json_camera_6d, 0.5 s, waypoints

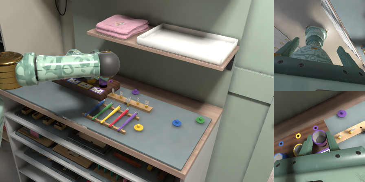R -169 -70 1341, 51 32 80, 69 40 -60, 39. L -675 -213 1053, -5 85 52, 99 -3 13, 110. Base. Camera 1609, 5 -85 -52
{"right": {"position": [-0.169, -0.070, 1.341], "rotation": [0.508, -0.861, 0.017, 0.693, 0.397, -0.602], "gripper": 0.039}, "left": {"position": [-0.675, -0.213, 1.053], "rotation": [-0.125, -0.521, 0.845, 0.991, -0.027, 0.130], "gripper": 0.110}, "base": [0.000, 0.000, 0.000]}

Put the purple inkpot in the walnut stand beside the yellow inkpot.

{"right": {"position": [-0.171, -0.056, 1.349], "rotation": [0.508, -0.861, 0.017, 0.693, 0.397, -0.601], "gripper": 0.029}, "left": {"position": [-0.675, -0.213, 1.053], "rotation": [-0.125, -0.521, 0.844, 0.991, -0.027, 0.130], "gripper": 0.110}, "base": [0.000, 0.000, 0.001]}
